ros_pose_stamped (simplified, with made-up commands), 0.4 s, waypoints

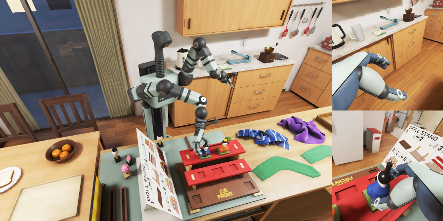R 646 -72 201, 55 11 -82, 22 -98 1, 54, tips 12 6 105, 20 72 106, 6 73 105, -9 34 55. L 304 500 261, 35 53 -77, 83 -55 0, 66, tips 13 0 105, 20 -78 105, 5 -79 105, -9 -34 55. Base. Camera 1055 -530 942, -68 39 -62, 52 86 -3
right_pose: {position: {x: 0.6456, y: -0.0723, z: 0.2006}, orientation: {x: -0.949, y: -0.105, z: -0.295, w: 0.027}}
right_gripper: {position: 0.0536}
right_thumb: {thumb_x: 0.0124, thumb_y: 0.0064, thumb_z: 0.1047}
right_index: {index_x: 0.0199, index_y: 0.0723, index_z: 0.1055}
right_middle: {middle_x: 0.0055, middle_y: 0.0729, middle_z: 0.1051}
right_ring: {ring_x: -0.0085, ring_y: 0.0337, ring_z: 0.0550}
left_pose: {position: {x: 0.3044, y: 0.4998, z: 0.2606}, orientation: {x: -0.829, y: -0.445, z: -0.298, w: 0.161}}
left_gripper: {position: 0.0659}
left_thumb: {thumb_x: 0.0128, thumb_y: 0.0000, thumb_z: 0.1047}
left_index: {index_x: 0.0200, index_y: -0.0783, index_z: 0.1054}
left_middle: {middle_x: 0.0055, middle_y: -0.0787, middle_z: 0.1051}
left_ring: {ring_x: -0.0087, ring_y: -0.0341, ring_z: 0.0553}
base: {forward: 0.0000, left: 0.0000, turn_left: 0.000}

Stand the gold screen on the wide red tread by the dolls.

right_pose: {position: {x: 0.6308, y: -0.0752, z: 0.2303}, orientation: {x: -0.950, y: -0.106, z: -0.294, w: 0.027}}
right_gripper: {position: 0.0566}
right_thumb: {thumb_x: 0.0126, thumb_y: 0.0052, thumb_z: 0.1047}
right_index: {index_x: 0.0199, index_y: 0.0734, index_z: 0.1055}
right_middle: {middle_x: 0.0055, middle_y: 0.0741, middle_z: 0.1051}
right_ring: {ring_x: -0.0086, ring_y: 0.0338, ring_z: 0.0547}
left_pose: {position: {x: 0.3040, y: 0.4995, z: 0.2608}, orientation: {x: -0.829, y: -0.445, z: -0.299, w: 0.161}}
left_gripper: {position: 0.0663}
left_thumb: {thumb_x: 0.0128, thumb_y: 0.0002, thumb_z: 0.1047}
left_index: {index_x: 0.0200, index_y: -0.0785, index_z: 0.1054}
left_middle: {middle_x: 0.0054, middle_y: -0.0791, middle_z: 0.1051}
left_ring: {ring_x: -0.0087, ring_y: -0.0341, ring_z: 0.0554}
base: {forward: 0.0000, left: 0.0001, turn_left: 0.000}
